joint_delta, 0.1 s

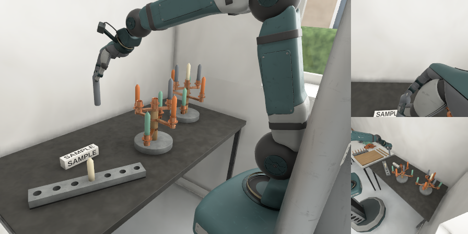R joints -18 9 100 27 42, 613 210 1130, 12 46 -88, 97 -25 0, 8, tips 15 31 124, 15 61 125, 7 45 63. Torso joints 570. Base. Camera -144 509 1342, 69 -60 -40, -63 -77 7

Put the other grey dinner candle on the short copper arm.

R557501500499499492t501511497i501489497m500499501 B500500500
